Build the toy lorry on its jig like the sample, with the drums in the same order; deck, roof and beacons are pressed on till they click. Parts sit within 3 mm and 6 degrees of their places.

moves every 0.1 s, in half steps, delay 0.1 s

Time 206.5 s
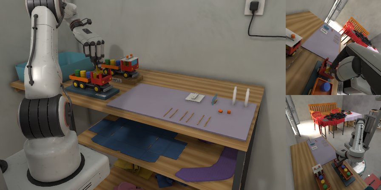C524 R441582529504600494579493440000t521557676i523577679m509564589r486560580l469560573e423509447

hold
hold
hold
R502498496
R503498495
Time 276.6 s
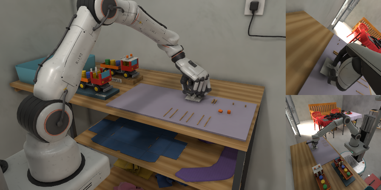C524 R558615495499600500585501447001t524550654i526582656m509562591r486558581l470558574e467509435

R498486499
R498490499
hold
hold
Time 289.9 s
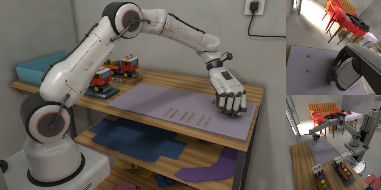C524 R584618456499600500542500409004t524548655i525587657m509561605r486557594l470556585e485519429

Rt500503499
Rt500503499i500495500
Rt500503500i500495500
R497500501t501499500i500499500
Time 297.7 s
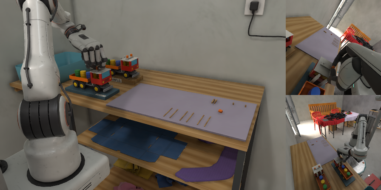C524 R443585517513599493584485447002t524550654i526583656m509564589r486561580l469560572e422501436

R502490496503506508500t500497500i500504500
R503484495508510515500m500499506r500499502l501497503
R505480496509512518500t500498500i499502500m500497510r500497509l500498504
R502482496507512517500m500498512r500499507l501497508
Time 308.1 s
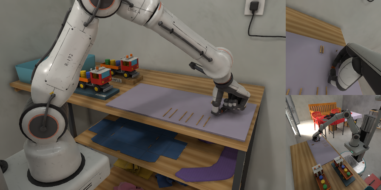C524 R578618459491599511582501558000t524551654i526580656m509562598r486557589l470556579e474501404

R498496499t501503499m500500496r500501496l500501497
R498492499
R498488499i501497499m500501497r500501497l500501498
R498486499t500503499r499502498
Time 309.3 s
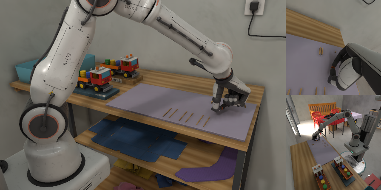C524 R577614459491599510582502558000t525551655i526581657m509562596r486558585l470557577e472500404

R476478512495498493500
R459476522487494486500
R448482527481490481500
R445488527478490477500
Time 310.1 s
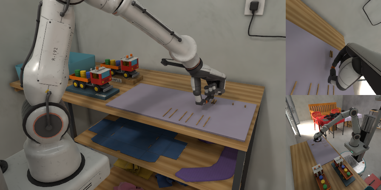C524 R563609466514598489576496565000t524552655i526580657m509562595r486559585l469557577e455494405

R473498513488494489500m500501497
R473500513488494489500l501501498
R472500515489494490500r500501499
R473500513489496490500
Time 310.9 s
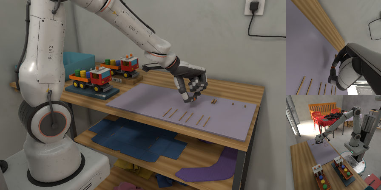C524 R552609472533591474569495572000t524552654i526580656m509563592r486560582l470559574e447492405

R451500524478490477500
R448500525476490476500
R448500525476488476500
R448502525476488476500
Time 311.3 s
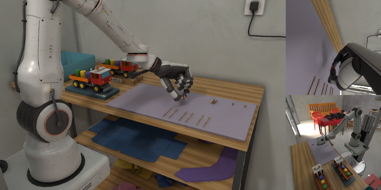C524 R542608477551578464562496578000t524552654i526580656m509563592r486560582l470559574e443491407

R450504526476490476500
R448508525476490476500
R446512526480490478500
R449518523482492482500
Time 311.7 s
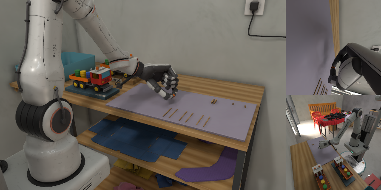C524 R532608482568560457554498584000t524552654i526580656m509563592r486560582l470559574e441492413

R466524514488496489500
R486524504
R498516499
hold
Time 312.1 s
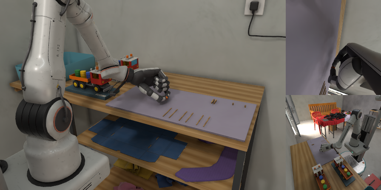C524 R526612485573552455552500585000t524552654i526580656m509563592r486560582l470559574e441495421

hold
hold
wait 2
R502498496
hold
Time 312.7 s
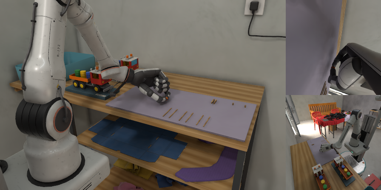C524 R526612485573552455552501585000t524552654i526580656m509563592r486560582l470559574e441495421

R502500496
hold
hold
R501498498501500498500
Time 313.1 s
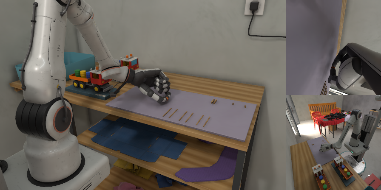C524 R526612485573552455552501585000t524552654i526580656m509563592r486560582l470559574e441495421

R502502496502502496500
R502506496503502495500
R502508496
R501510498
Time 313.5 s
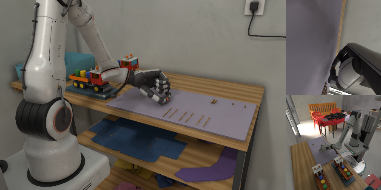C524 R527613484574551455553498585000t524552654i526580656m509563592r486560582l470559574e442495423

R501508498
R499506497t501503499m500500499r499500499
hold
R501502498
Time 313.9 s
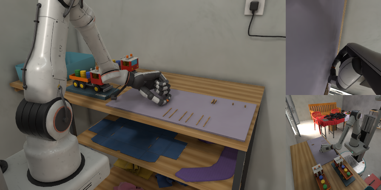C524 R527615484574551455553498585000t524552654i526580656m509563592r486560582l470559574e442496424

hold
R501498498t502503499m500500501
hold
hold
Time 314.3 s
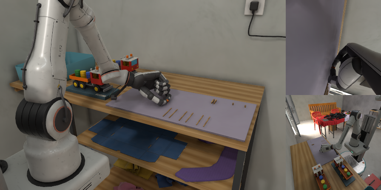C524 R527615484574551455553498585000t525552654i526580656m509563592r485560581l469559574e442496424

hold
hold
hold
R499498497i500497499m500500499
Rt500501500i500499500m500500499
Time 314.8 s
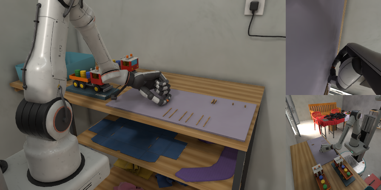C524 R527615484574551455553498585000t525552654i526580656m509563592r485560581l469559574e442496424

Rt500499500i500501500m500500501
Rm500500501
R501496498t500498500i500502499
Rt500500499i500499500
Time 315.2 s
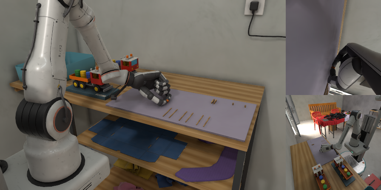C524 R527615484574551455553498585000t525551654i526582657m509563592r485560581l469559574e442496424

R497496501t500498500i500502500
R495496502t500493500i499508500m500499504r500499502l500499502
R491492504m500499507r500498506l500498505
R486488506m500499510r500499505
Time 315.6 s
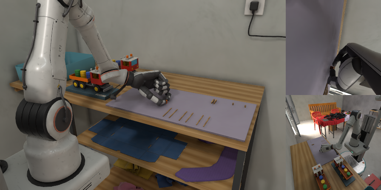C524 R526614485574551455553498585007t525546654i525587656m509563595r486559583l469558575e442496424

R482486509m499500508
R482486509502502501500m499500505r500500503l501500502
R490482506504504502500m500500503l501500502
R499480502505508503500t500501500i500499500m500500502r500500503l501500502
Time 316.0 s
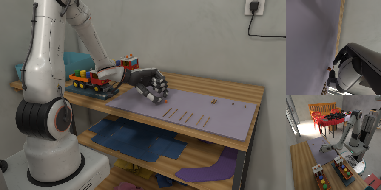C524 R522611487573551455554497584012t525543654i525590656m509562604r486558588l469556580e440495423

R503484499512516504500r500500503l500500502
R503488499518524505500r500500503l500500502
R503488499522526505500r500500503l500500502
R503490499522528505500r500499502l501500502
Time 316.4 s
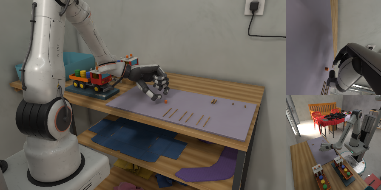C524 R522609487565558451565491576011t525544654i525590656m509562605r486558592l469556582e440495422

R504490497522528505500
R504490497522530505500r500499501l501499501
R505490496522530505500
R503492495522528505500
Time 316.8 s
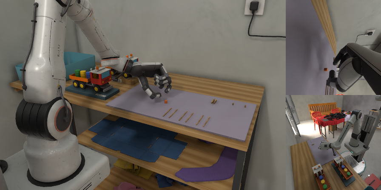C524 R522607487551569450580482557010t525544654i525590656m509562605r486557594l470556584e441495423

R503494495520528504500
R501494494522530505500
R501496494521530507500
R502496492521528507500
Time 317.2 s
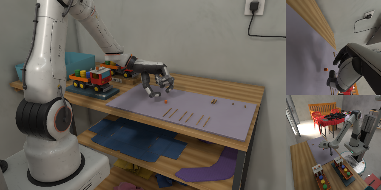C524 R522607486537580452591478534010t525544654i525590656m509562605r486557594l470555584e442496424

R502498492522528505500
R502498492522528505500
R502500492522528505500
R504502493522530505500
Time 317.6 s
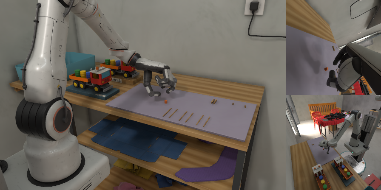C524 R522607485524588460597478510010t525544654i525590656m509562605r486557594l470555584e443496424

R504502493521530507500
R502502492521528507500
R502502492522528505500
R502502492522530505500
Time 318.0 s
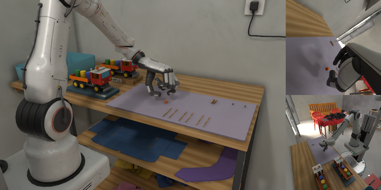C524 R521609484512595472597483485010t525544654i525590656m509562605r486557594l470555584e444496423

R502502492521530507500
R502502492521528507500
R502502492522528505500
R501504494522528505500
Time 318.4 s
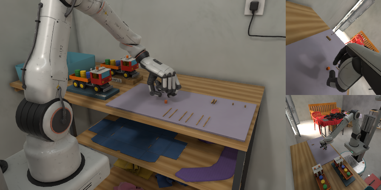C524 R521610484503599486592491461010t525544654i525590656m509562605r486557594l470555584e446496422

R503508495518524505500
R502512496513518505500
R500508496508510502500
hold
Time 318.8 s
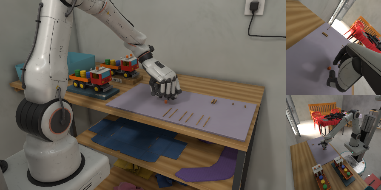C524 R522612484499600499584500445010t525544654i525590656m509562605r486557594l470555584e447496421

hold
hold
R505510503
R509520505
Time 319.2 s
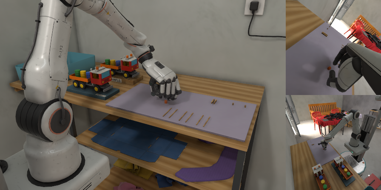C524 R522612484499600499584500445010t525544654i525590656m509562605r486557594l470555584e447495420

R508524502
R503522499
R498514499
R498504499
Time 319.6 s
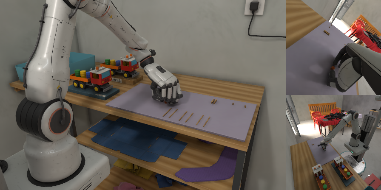C524 R523618485499600499584500445010t525544654i525590656m509562605r486557594l470555584e449497423

hold
hold
Ri500499501
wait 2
Ri500498500
Rt499504500i500495500
hold
Rt500504500i501495500
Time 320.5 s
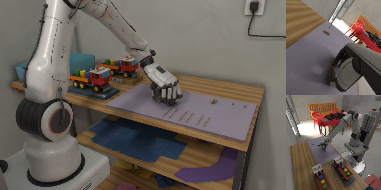C524 R523618485500600499584500445008t524546654i525588657m509562605r486557594l470555584e449497424

Rt500503500i500495500
Ri500495500
Rt500502500i500495500
Rt500503500i500495500
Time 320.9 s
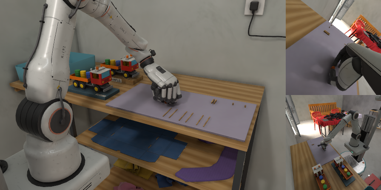C524 R523618485499600499584500445002t524549654i525584657m509562605r486557594l470555584e449497424

Rt500503500i500495500
Rt500499500i500499500
Rt501501499i501498498m500500499r500500499l500500499
Rt501503498i501496497m500500495r500500496l501500496
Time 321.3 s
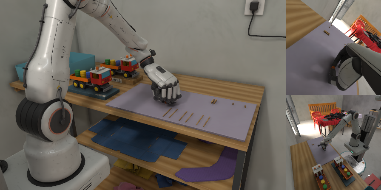C524 R523617485499600499584500445000t524550655i526582657m509562605r486557594l470555584e449497424

Rl501501496
Ri500496499m500500495r500500496l501501496
Rt500503499m500500496r500500496l501501496
R501500498m500500496r500500496
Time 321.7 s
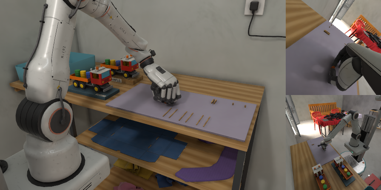C524 R523618485499600499584500445000t525551654i526580656m509562599r486557589l470556580e449497424

R499502497t500504499m500500496r500501496l501501497
Rm500500496r500501496l500501497
Rm500500496r500501496l500501497
Rm500500496r500501496l500501497
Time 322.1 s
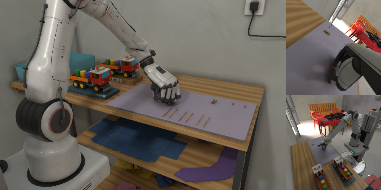C524 R523618485499600499584500445000t524551654i526580656m509562594r486557584l470558575e449497424

hold
Rm500501497r499502498l500501498
hold
hold
R499496497m500501499r500502499
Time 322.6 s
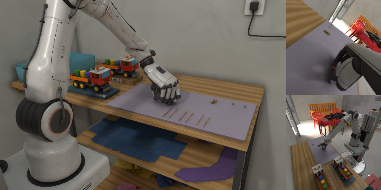C524 R523618485499600499584500445000t524551654i526580656m509563590r486559580l469559572e449497424

R499492497
R501488498t501503499m500501500
R501484498t500502499i500499499m500500502r500500501l500500502
R499484497i500499500m500499504r500499503l501499503
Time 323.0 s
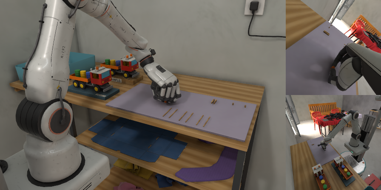C524 R523616485499600499584500445000t524551654i526580656m509564589r486561580l469559572e449497423

R499486497m500499505r500498504l501499504
Rm500499505r500499504l501499503
hold
hold
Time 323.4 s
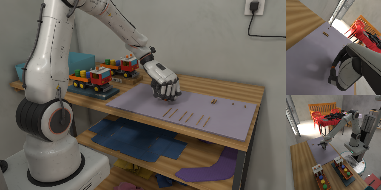C524 R523614484499600499584500445000t524551654i526581657m509562595r486559584l470558576e448496422

R488494505
R472490515t501502500i501497499m500500501r500499501l501499501
R447486528
R426482538499500497500
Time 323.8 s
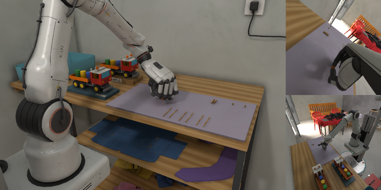C524 R519613487499600499584500445000t524551654i526581657m509562596r486559586l470557577e447496422

R413468545498500495500
R411458548
R412452546499500497500i500497498r499500499l500501500
R412448546499500497500t500503499i500496498m500500498r499501498l500501499
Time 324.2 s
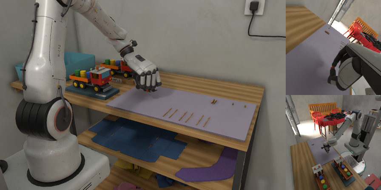C524 R501606497503600498583496445000t525551655i526581657m509562596r486558586l470557578e441496423

R412446546499500497500m500501497r500501497l500501498
R416448544499500497500t501504498i501496498m500501496r500501497l500501497
R418448545499500497500i501496498m500501496r500501497l500501497
R415446546499500497500i501495498r500501497
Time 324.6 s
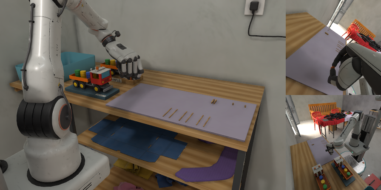C524 R482594507508600498583492445000t525551654i526580657m509563593r486560583l469558575e435496426

R415448546499500497500t500504498m500501498r500501497l500501498
R415448546499500497500
R414450547499500497500
R415458546499500497500
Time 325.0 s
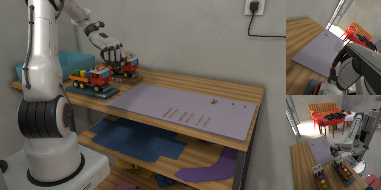C524 R463583517511599497583489445000t525551654i526580657m509564590r486560580l469559572e430498431

R428478539499498497500
R447498528
R469514515
R487522507
